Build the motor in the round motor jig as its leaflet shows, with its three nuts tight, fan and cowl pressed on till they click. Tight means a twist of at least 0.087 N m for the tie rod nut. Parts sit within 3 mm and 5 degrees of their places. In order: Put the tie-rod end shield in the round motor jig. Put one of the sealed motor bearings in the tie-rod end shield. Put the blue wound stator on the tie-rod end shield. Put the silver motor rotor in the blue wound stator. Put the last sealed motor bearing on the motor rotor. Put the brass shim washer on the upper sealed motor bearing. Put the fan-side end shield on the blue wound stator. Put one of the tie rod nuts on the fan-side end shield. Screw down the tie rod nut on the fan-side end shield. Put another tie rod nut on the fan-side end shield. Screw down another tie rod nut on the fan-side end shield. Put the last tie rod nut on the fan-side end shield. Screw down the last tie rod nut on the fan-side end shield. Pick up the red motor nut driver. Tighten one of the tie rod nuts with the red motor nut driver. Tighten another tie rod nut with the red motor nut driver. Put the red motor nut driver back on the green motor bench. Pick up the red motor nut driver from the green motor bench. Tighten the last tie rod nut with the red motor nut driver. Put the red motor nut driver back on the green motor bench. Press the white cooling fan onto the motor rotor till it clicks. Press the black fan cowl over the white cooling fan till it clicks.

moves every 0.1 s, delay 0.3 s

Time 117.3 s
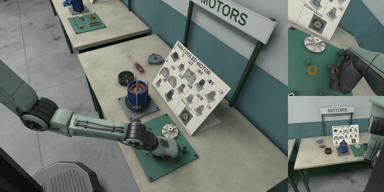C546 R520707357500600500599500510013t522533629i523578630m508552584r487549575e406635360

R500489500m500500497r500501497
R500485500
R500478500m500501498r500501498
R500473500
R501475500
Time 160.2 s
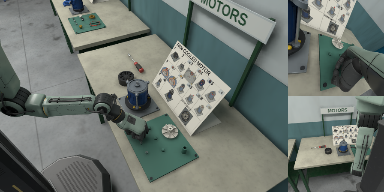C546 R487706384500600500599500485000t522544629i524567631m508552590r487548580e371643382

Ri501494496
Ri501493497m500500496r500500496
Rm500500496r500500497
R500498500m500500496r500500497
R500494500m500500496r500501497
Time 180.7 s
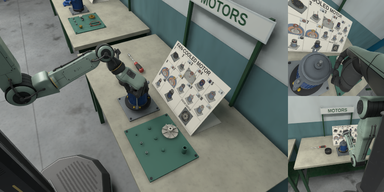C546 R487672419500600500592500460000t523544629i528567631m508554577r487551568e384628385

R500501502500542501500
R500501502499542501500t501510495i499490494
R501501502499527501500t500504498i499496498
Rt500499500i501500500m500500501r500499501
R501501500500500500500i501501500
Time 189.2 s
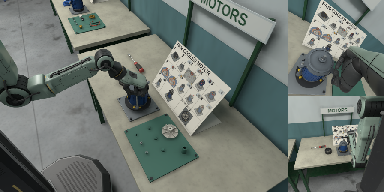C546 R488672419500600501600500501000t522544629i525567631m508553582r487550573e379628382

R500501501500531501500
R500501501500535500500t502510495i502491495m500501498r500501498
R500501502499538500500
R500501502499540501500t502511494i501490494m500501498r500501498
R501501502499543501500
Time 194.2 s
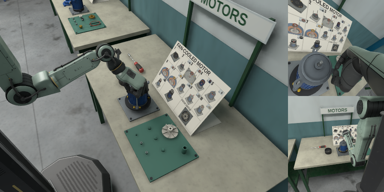C546 R487673419500600500591500458000t522544629i524567631m508553578r487551569e384628385

R500501501500542501500
R500501501500541501500t501509496i502491495r500500499
R500501501499525501500t501503499i501497499r500500499
R501501500500507501500t500499500i500501500r500500501
R501501500501498501500r500500501
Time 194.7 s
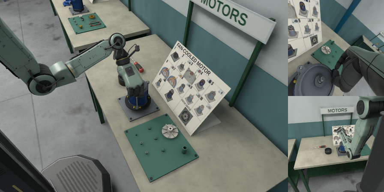C546 R487673420500600500537500407000t522544629i524567631m508553577r487552568e401625397

R500501500500494501500t500499500i499502500
R501501499500479500500t500498500
R501501499500463500500t500497500i499502500
R500500499500458500500i500502500
R500499499501460500500t501498500
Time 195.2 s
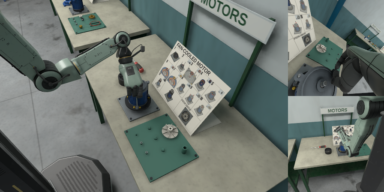C546 R487673420500600500545500411000t521543629i524569631m508553577r487552568e399625396

R501499499501462499500t501500500m500499505r500498504
R502500500501465499500t501501500i500501499m500499508r500499506
R502500500501468499500t500502500i500500499m500498509r500499506
R501500500501470499500m500500507r500499506
R501499500501471499500m500501505r500498505
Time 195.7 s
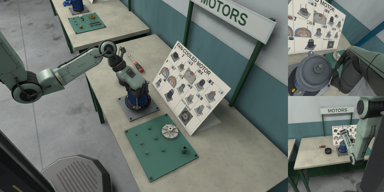C546 R487673420499600500593501463002t522541629i524571631m508552581r487550572e384628385

R501499500501471499500m500500503
R501499500501472499500m500500502r500499502
R501500500501473499500r500500501
R501500500500472500500
R501500500500472500500
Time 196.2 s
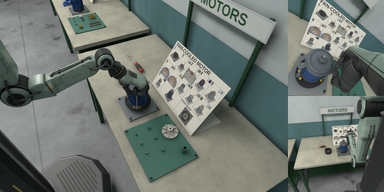C546 R488673420499600500598501518000t522542629i524571631m508552589r487548579e379628382

R501500500501472500500
R501500501501471500500
R501500501500477500500t500503500i500497500
R501499500t500505500i500495500
hold
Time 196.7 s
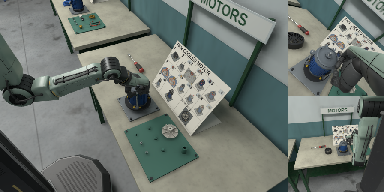C546 R488673420500600500575500567000t522542629i524571631m508552589r487548579e385628383

R500500500500502501500t500499500
R500500500500508501500t501503498i501496498m500501499r500500499
R500501500500518500500i501496497m500501497r500500498
R499501499500525499500t501504498m500500497r500500497
R499500499500528500500t501506498i501496498m500500496r500500497
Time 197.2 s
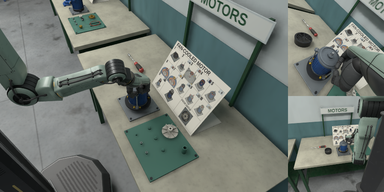C546 R488673420499600500572501569000t522544629i524568631m508552589r487548579e387628383

R499500500500529500500i501495498m500500496r500500497
R499501500500528499500t501506497r500501497
R499501500500528499500t501507497i501494497m500500497r500501497
R499501500499528500500
R499501501499528500500t501508496i501493496m500500498r500501498
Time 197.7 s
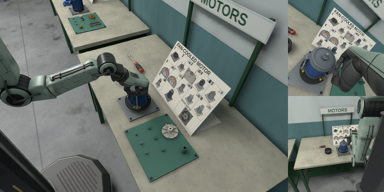C546 R488673419500600500597500525000t522544629i525567631m508553583r487549575e379628382

R499501501500529500500
R499501501500530500500t501509495i501492495m500500498r500501498
R500501501499531501500
R500501501499534501500t501510495i502491495m500501497r500501498
R500501501500537500500
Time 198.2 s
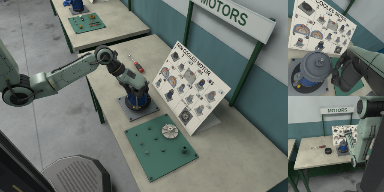C546 R487673419500600501596500471000t523544629i524567631m508553581r487550572e382628384

R500501501500539500500t501511494i502490494m500501498r500501498
R500501501499542501500
R500500502499543501500
R501500501499528501500
R501500500500510501500i502489494m500500498r500500499
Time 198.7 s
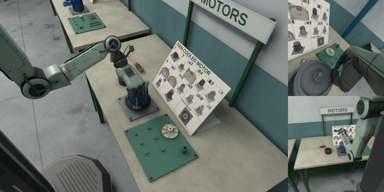C546 R487673420501600501553500415000t523544629i525567631m508554577r487552569e396626394

R501500500500502501500
hold
hold
R501500500500499500500t501510495i502491495
R501500500500498500500t501504498i501497498
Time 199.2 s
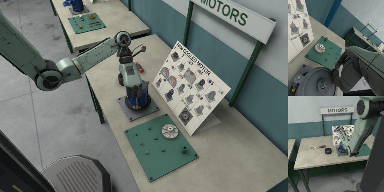C546 R486673420500600500530500405000t522544629i524567631m508554575r487552568e403624399

R501501500500497500500t500499500i500501500
R502501500501494500500
R502501499501480501500t500498500
R501500499500464501500i499502500
R500500498500458500500t500498500
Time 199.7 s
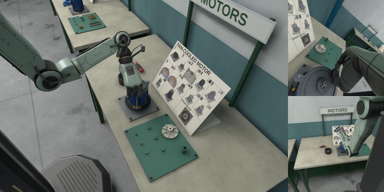C546 R487673420500600500535500406000t522544629i525568631m508554575r487552568e402625398

R499500498500460499500i500502500
R500500499501462499500m500499502r500499502
R501500500501465499500t500501500i500501500m500499506r500498505
R502500500501468499500t500501500m500499507r500497507
R501500500501470499500m500500507r500498508
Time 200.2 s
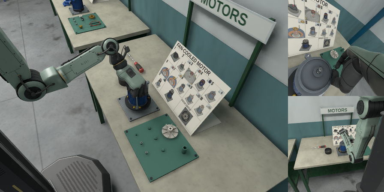C546 R487673420499600500588501452002t522541629i524570631m508554576r487551568e387628387

R500500500500471499500m499500507r500499506
R500500499500472499500
R501500500501472499500r500500502
R501500500501472500500m500500502
R501500500501473500500m500500502r500500501
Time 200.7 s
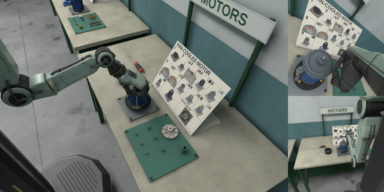C546 R488673420499600499600501508001t522542629i524571631m508553587r487548578e379628382

R501500500501472500500
R501500501500471500500
R501500501500471500500m500500501
R501500500500477501500t500503500i500496500
Rt500505500i500495500
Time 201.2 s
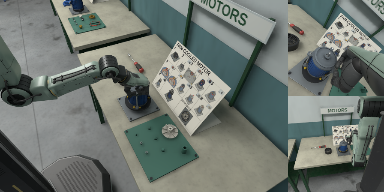C546 R488673420500600500581500558001t522542629i524571631m508552589r487548579e383628383

R500500500500499500500i501495500
R499500500501502500500t500499500i501494500
R499501501500508500500t501501498i501497498
R500501500500518500500t501503498i501496497m500500498r500500498
R499501499500526500500t501505498m500500497r500500497
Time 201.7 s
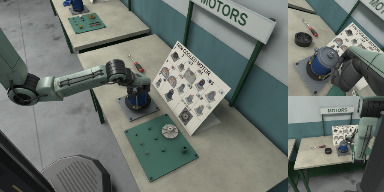C546 R489672420500600500569500573000t522544629i525567632m508552589r487548579e387628383

R498500499500529500500t501507498i500496498m500500496r500500496
R498500500500529500500t501507497m500500496r500500497
R499501500500528500500i501494497m500500496r500501497
R499501500499528500500
R499501500499528500500t501508496i501493496m500500497r500501497
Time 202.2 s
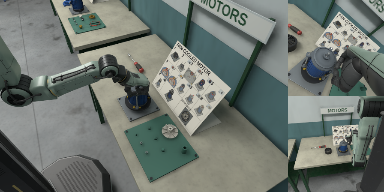C546 R488673420499600501594500535000t522544629i525567631m508552585r487549575e380628382

R499501501500529500500
R499501501500530500500t501509496i501492496m500501497r500501498
R499501501499530500500
R499501501499531500500t502510495i502491495m500501497r500501498
R499501501499534500500
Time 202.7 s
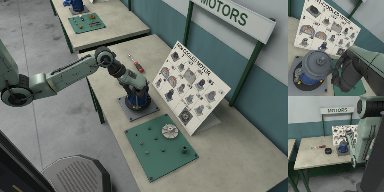C546 R488673419499600501598501482000t522544629i525567631m508553581r487550572e381628383

R500501501499537500500t502511494i502490494m500500498r500501498
R500501502500539500500
R500501502500542501500
R500501502499543501500t502510495i502491495m500500499r500500499
R501500502499528501500t501504498i501497498
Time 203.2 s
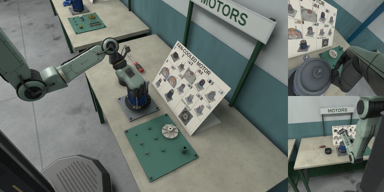C546 R487673419500600501567500425000t522544629i525567631m508554578r487551569e393627391

Rt500499500i500501500m500500501r500500501
R502501500500500500500m500500501r500500501
R501501500500495500500t500498500
R500500500500481500500i499502500
R501500499500465500500t500498500
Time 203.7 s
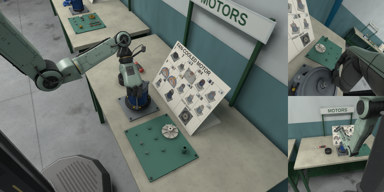C546 R487673420500600500532500405000t522543629i525567631m508553578r487551569e403624399

R501500499500458500500t501497500i500502500
R500500498500460499500
R500500499501462499500t500499500i500501500m500499503r500499502
R501500500501465499500t500501500m500499506r500498505
R502499500501468499500m500500507r500499506
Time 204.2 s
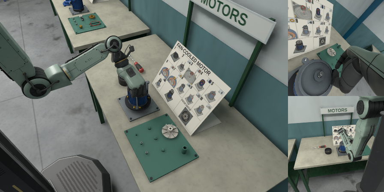C546 R487673420499600500579501439002t522540629i524570631m508554578r487552569e390628389

R501499500501470499500m500500507r500499506
R501499499501471499500t500501500m500500506r500499505
R501500499501472499500r500499504
R501499500501472499500
R501500500500472499500m500500501
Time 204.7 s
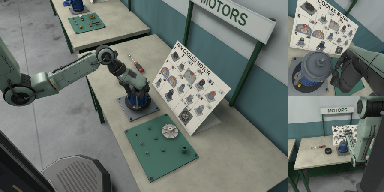C546 R488673420499600500600501496001t522541629i524571631m508552587r487549577e380628383

R501500500500473500500
R501500501501472500500
R501500501501471500500
R501500500501471500500
R501500500500476500500t500503500i500497500
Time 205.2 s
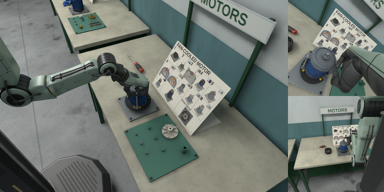C546 R488673420500600500588501548000t522542629i524571631m508552589r487549579e381628383

R501500500500488500500t500505500i501495500
Ri501495500
Rt500499500i501494500
Rt500502498i500497497m500500499
Rt500503498i500496497m500500497r500500498
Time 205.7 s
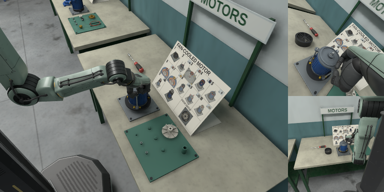C546 R489673420500600500567500574000t522544629i525567632m508552589r487549579e387628383

Rt501504498r500500496
Rt501506498i501495498m500500496
Rt501507498m500500496r500500497
Rt501507497i501494497r500501497
R499500500500502500500t501507497i501493497m500500497r500501497
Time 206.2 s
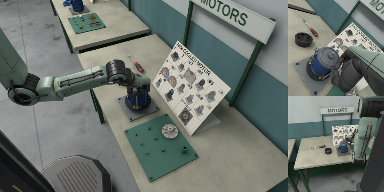C546 R489673420500600500568500573000t522544629i525567631m508552586r487549576e388628383

R499501500500511500500t501508496i501492496m500500497r500501497
R499501499500522500500
R499501499500528500500t501509495i502491495m500501498r500500498
R499501500500529500500
R499501500500528500500t501510495i502490495m500501498r500501498
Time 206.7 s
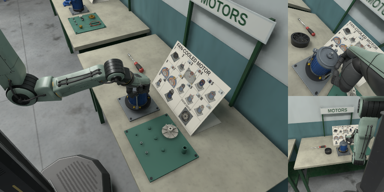C546 R489673420500600500579500561000t522544629i524567631m508553581r487550572e384628383

R499500500500528500500
R499500500499528500500t502512494i502489494m500500497r500501498
R499501500499528500500
R499501501500528500500
R499501501500529500500
